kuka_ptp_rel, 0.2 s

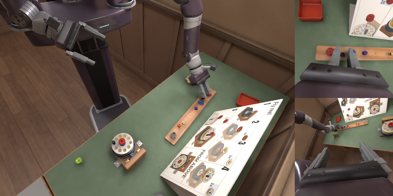R joints -11 -9 57 138 -47 -61 -154, 274 -2 331, 41 73 -54, 61 -67 -43, 94. L joints 37 60 51 59 149 34 8, 495 438 54, 67 15 -73, 21 -98 0, 25. Torso joints 884. Base. Camera 781 -60 676, -52 28 -81, 47 88 1

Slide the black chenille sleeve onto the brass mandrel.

R: PTP_REL {A1 0.02, A2 0.08, A3 -0.06, A4 -0.10, A5 -0.06, A6 0.07, A7 0.08}
L: PTP_REL {A1 -0.05, A2 0.23, A3 -0.08, A4 -0.19, A5 0.04, A6 -0.06, A7 0.01}
